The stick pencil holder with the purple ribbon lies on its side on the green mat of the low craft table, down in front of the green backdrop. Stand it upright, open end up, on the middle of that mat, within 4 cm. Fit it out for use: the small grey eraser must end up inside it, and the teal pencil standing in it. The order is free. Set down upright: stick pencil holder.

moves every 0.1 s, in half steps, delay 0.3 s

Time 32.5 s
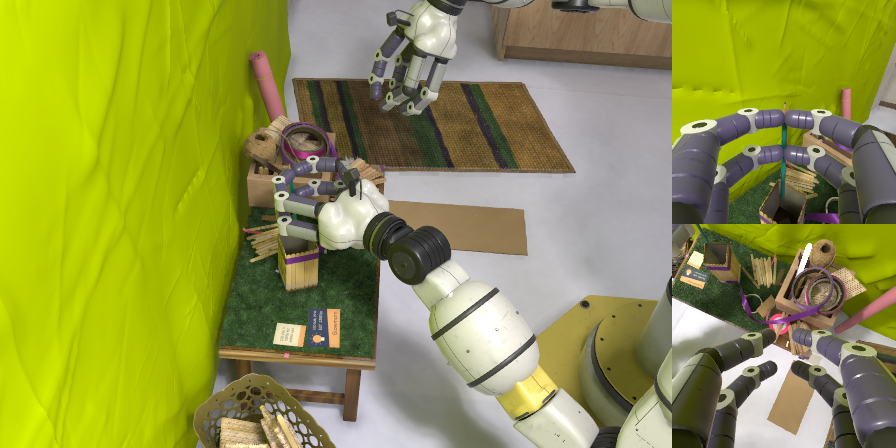C544 R544741598462591485463500593023t529476734i529525735m471524734r471476734e661708679 L489745526428512569569500572000t529512710i529489710m471488710r471512710e629774390

L489568504e538518543
L489562504e530514539
L491554504e524510532
L493538503500498498500e514506519
L496528501e508504510
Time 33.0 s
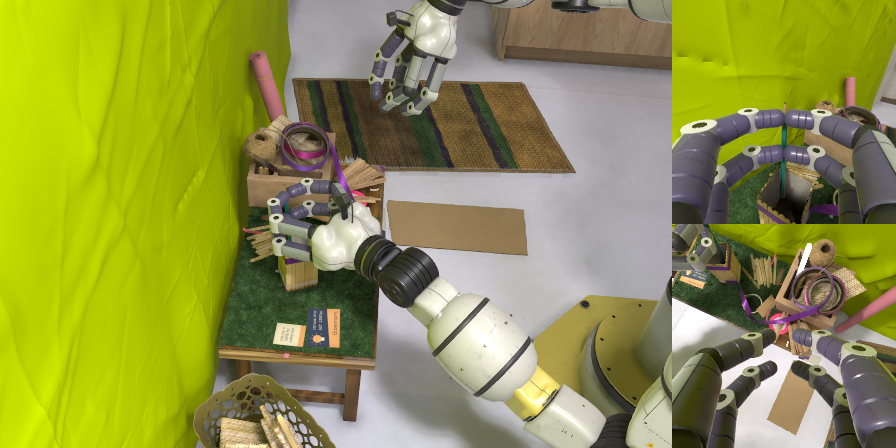C544 R544741598462591485463500593023t529476734i529525735m471524734r471476734e661708679 L486760527429512569569500572000t529512710i529489710m471488710r471512710e636778398

hold
L500504500
hold
hold
L500502500t500499499i500503498m500504497r500496498
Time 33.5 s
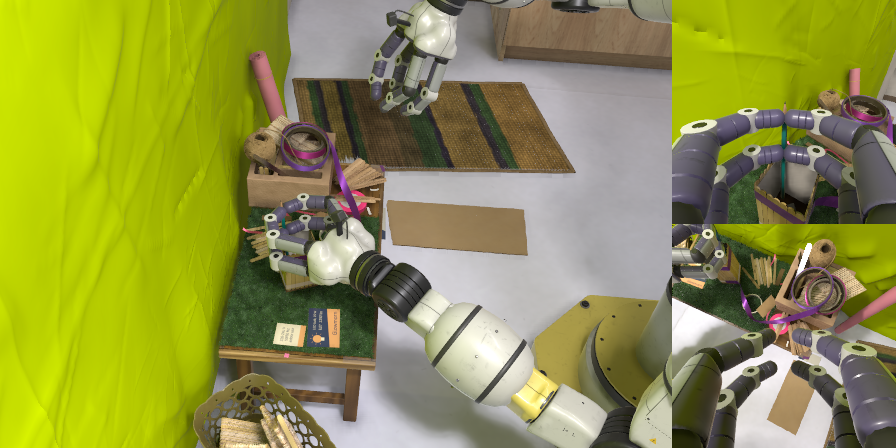C544 R544741598462591485463500593023t529476734i529525735m471524734r471476734e661708679 L484770527428512569569500572000t529512710i529489710m471488710r471512710e639779401

Lt500499500i500501499m500501499r500499499
L500502500t500501500i500499500m500499500r500501500
L500502500t500503500i500497500m500497500r500503500
L500504500t500506500i500495500m500495500r500505500
L502502498t500516500i500483500m500483500r500516500
L513496488t500522504i500473509m500473509r500526509
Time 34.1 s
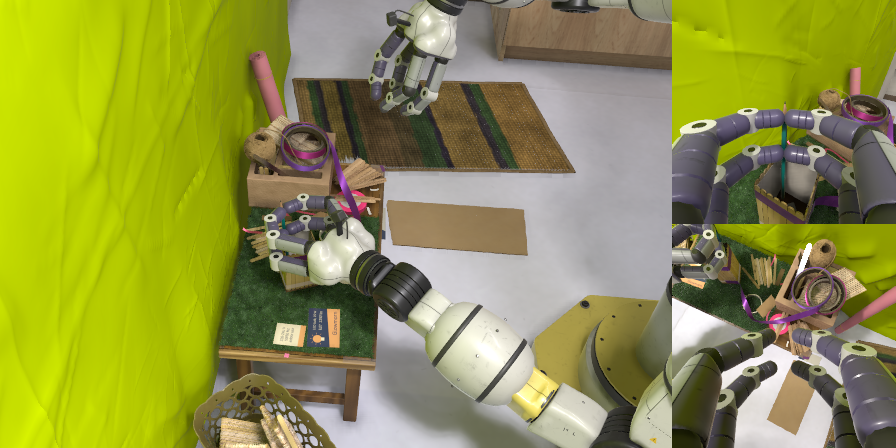C544 R544741598462591485463500593023t529476734i529525735m471524734r471476734e661708679 L484771527428512568569500573000t529513710i529488710m471488710r471513710e639779401

L526488475t500521516i500478518m500478518r500522518
L541480462t500518522
L551470454497500497500t500510515i500492511m500492511r500508511
L557456447492500492500t500506507i500493506m500494506r500506506
L556444449488502487500t500505503i500495504
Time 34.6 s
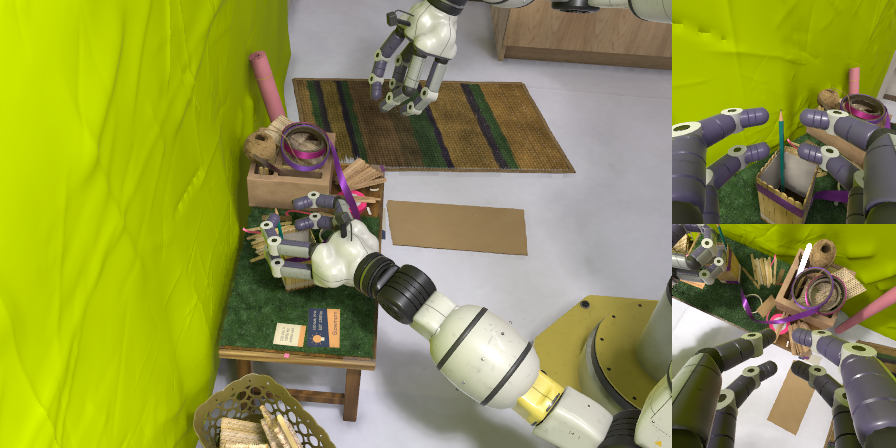C544 R544741598462591485463500593023t529476734i529525735m471524734r471476734e661708679 L487770524428512568569500573050t529537718i529462721m471462721r471538721e642780399

L554438450485502482500t500501500
L547442453483500482500t500498498
L541448462485500482500
L534456468487500485500e473494494
L526464475490502490500e472494496
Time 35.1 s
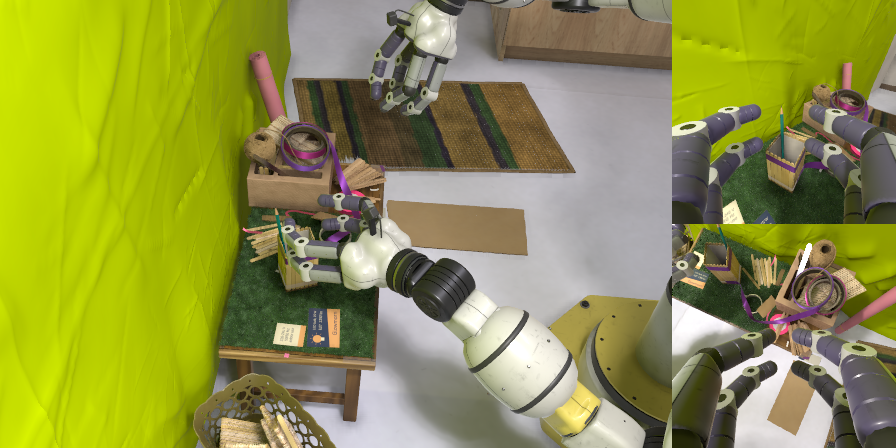C544 R544741598462591485463500593023t529476734i529525735m471524734r471476734e661708679 L504757509430527566569500573072t529549734i529452733m471452732r471548732e652780392

L518476483492502492500e475494494
L508488492
hold
hold
hold
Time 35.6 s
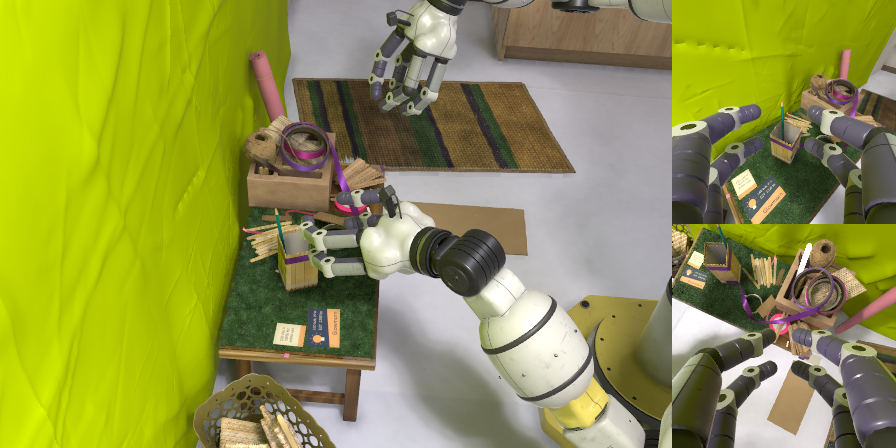C544 R544741598462591485463500593023t529476734i529525735m471524734r471476734e661708679 L512748501433540563569500573070t529547732i529452733m471452732r471548732e647779390

hold
hold
hold
hold
hold
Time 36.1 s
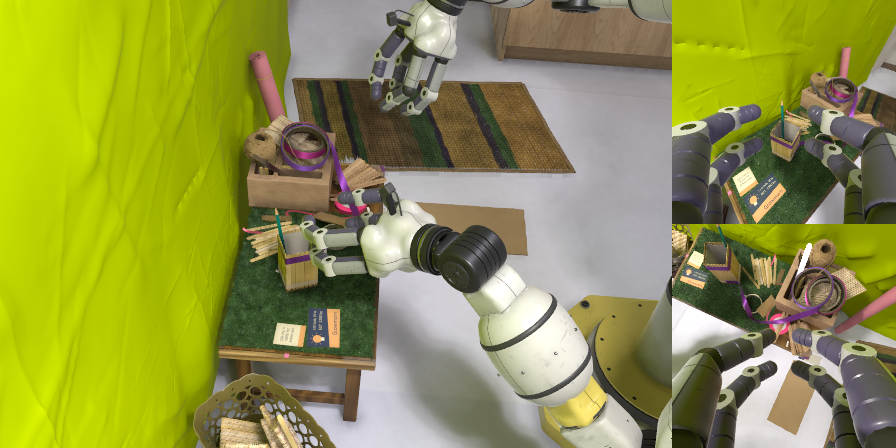C544 R544741598462591485463500593023t529476734i529525735m471524734r471476734e661708679 L511748501434540563569500572070t529547732i529452733m471452732r471548732e646779390

hold
hold
hold
hold
hold
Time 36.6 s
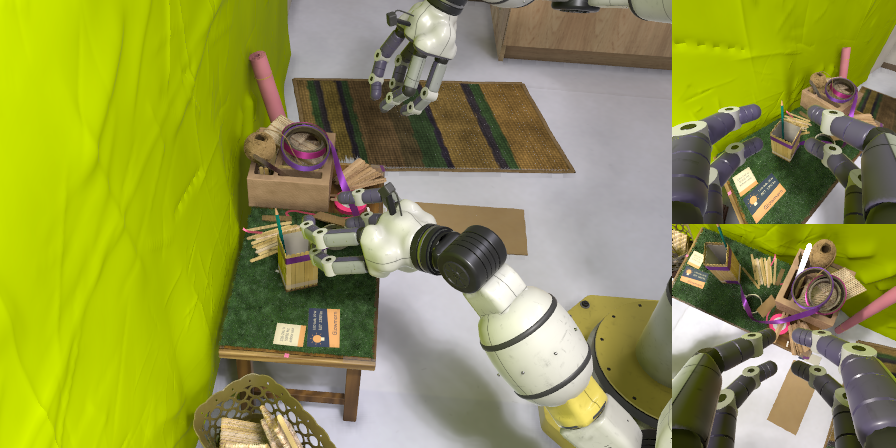C544 R544741598462591485463500593023t529476734i529525735m471524734r471476734e661708679 L511748501434540563569500572070t529547732i529452733m471452732r471548732e646779390

done
